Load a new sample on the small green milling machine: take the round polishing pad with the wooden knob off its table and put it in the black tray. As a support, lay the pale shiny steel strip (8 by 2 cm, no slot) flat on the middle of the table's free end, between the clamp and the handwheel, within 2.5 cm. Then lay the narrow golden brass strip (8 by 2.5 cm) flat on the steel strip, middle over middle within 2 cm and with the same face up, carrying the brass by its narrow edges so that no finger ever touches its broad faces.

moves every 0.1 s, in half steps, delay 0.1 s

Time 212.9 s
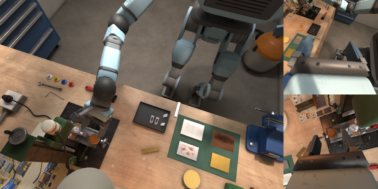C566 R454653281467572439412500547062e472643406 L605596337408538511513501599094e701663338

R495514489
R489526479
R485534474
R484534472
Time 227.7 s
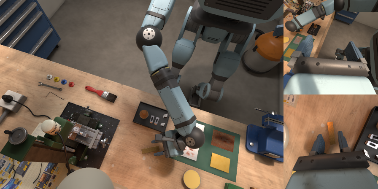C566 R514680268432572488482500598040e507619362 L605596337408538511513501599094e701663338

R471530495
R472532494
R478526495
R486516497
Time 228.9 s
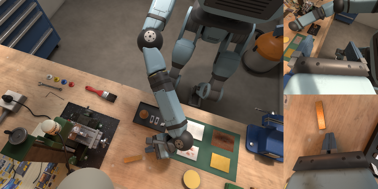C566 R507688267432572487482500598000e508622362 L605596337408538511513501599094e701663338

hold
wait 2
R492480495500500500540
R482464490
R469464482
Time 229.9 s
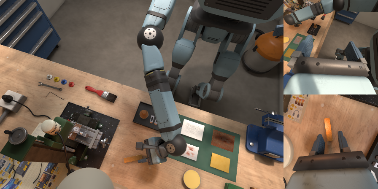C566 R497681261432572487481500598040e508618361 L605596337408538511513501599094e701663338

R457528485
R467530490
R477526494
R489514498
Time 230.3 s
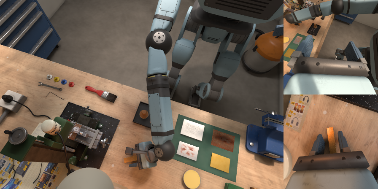C566 R489686258432572487481500598040e516620358 L605596337408538511513501599094e701663338

hold
R498500501
hold
hold
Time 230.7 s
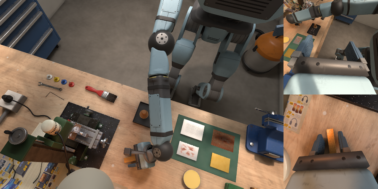C566 R488687258432572487481500598040e518621358 L605596337408538511513501599094e701663338

R500500500500500500460
hold
hold
hold
hold
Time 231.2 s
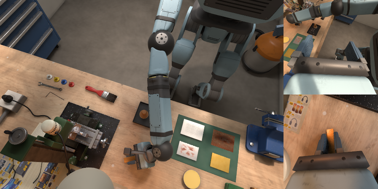C566 R488687258432572487481500598019e518621358 L605596337408538511513501599094e701663338

hold
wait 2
R496478500
R491454504500496500500
R483438506500486500500
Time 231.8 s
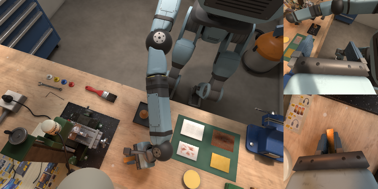C566 R487683258432572486479500598019e511618359 L605596337408538511513501599094e701663338

R477436508500474500500
R472444508500468500500
R470452510500466500500
R467462512500464500500
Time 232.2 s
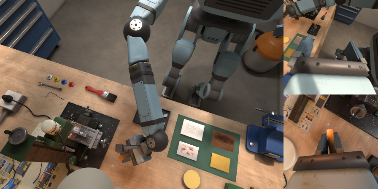C566 R482672259436572473462500592019e495613365 L605596337408538511513501599094e701663338

R464466514500464500500
R462472515502466499500
R460478516502466499500
R459482517499464498500
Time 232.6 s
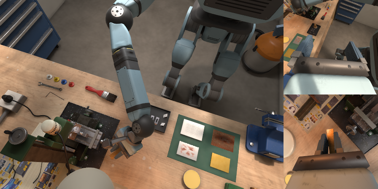C566 R474665262445572458439499579019e479608375 L605596337408538511513501599094e701663338

R457484518497464499500
R458486520498466501500
R456490521500466500500
R455494519500464500500
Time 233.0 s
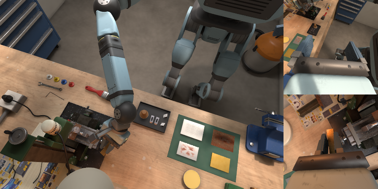C566 R464662267460572443418500557019e464605389 L605596337408538511513501599094e701663338

R455496519500464500500
R453500523500468500500
R449504524500474500500
R458516520500486500500
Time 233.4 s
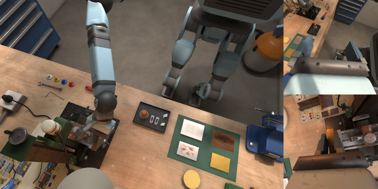C566 R453662272475572435407500536019e458604399 L605596337408538511513501599094e701663338

R474522512
R489516505
hold
hold
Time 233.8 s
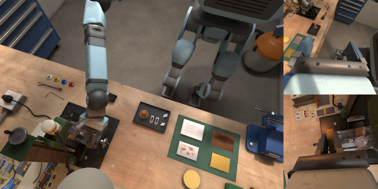C566 R449665273476572435406500534019e457605400 L605596337408538511513501599094e701663338

hold
hold
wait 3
R502506499
R502512499
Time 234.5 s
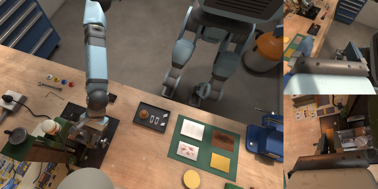C566 R450666273476572435406500534019e457605400 L605596337408538511513501599094e701663338

R502512499
R500508500
hold
R498502501500500500512
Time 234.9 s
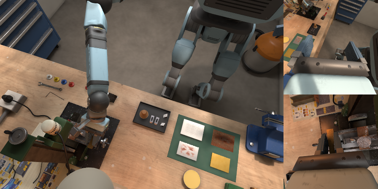C566 R450667273476572435406500534019e458606400 L605596337408538511513501599094e701663338

hold
hold
hold
R500498500
hold
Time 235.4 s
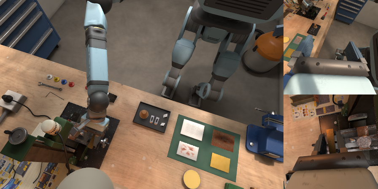C566 R450668273476572435406500534031e458606400 L605596337408538511513501599094e701663338

hold
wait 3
R498500501
hold
hold
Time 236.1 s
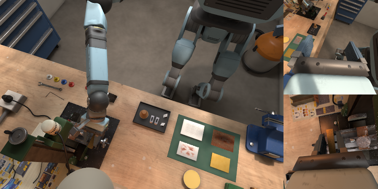C566 R449668273476572435406500534031e457606400 L605596337408538511513501599094e701663338

hold
R505478511e489480512
R510454527
R521432544
R529426555
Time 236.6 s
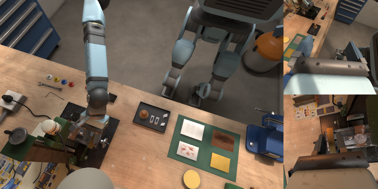C566 R450663276476572435406500534031e455603403 L605596336408538511513501599094e701663338

R531430559
R530440554502498499539
R525456543
R519470530500500500500
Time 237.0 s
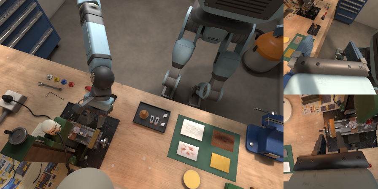C566 R458646289477572435406500534037e447596417 L605596337408538511513501599094e701663338

R513488516
R503498505
hold
R499500498
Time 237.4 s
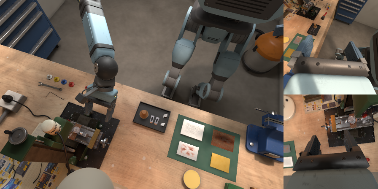C566 R460644293476572435406500534070e447595419 L605596337408538511513501599094e701663338

hold
hold
hold
hold
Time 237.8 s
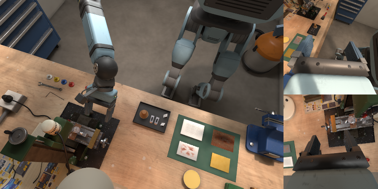C566 R460644292476572435406500534070e447595419 L605596337408538511513501599094e701663338

hold
hold
hold
hold
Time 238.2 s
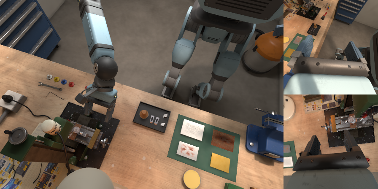C566 R459644292476572435406500534070e447595419 L605596337408538511513501599094e701663338

done
